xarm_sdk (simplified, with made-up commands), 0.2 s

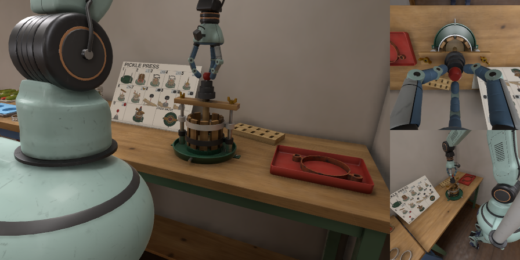R 459 -70 268, 0 0 -100, 48 88 0, 37, tips 0 -25 146, 23 14 146, -24 14 146. Base. Camera -321 -384 366, 86 39 -32, 42 -91 2
arm.set_servo_cartesian([458.9, -69.9, 268.3, 179.9, -0.2, 151.1])
arm.set_gripper_position(221)
arm.move_thumb(0.0, -25.1, 146.5)
arm.move_index(23.2, 13.5, 146.2)
arm.move_middle(-23.6, 13.8, 146.2)
base.move(0.0, 0.0, 0.0)

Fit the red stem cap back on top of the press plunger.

arm.set_servo_cartesian([459.2, -69.9, 268.3, 179.9, -0.2, 151.1])
arm.set_gripper_position(173)
arm.move_thumb(0.0, -20.0, 146.5)
arm.move_index(19.9, 12.0, 146.2)
arm.move_middle(-21.3, 12.2, 146.2)
base.move(0.1, 0.1, 0.0)
